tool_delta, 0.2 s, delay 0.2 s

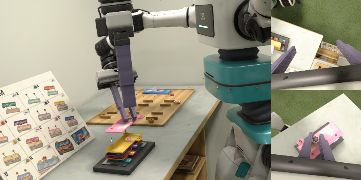R -58 331 1035, 22 80 -55, -93 0 -36, 21. L -37 172 704, 0 100 0, 8 0 -100, 128. Base. Camera 462, -3 23 97, 99 11 0

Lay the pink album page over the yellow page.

R497509519500501500496 L500500500500500500500 B500500500
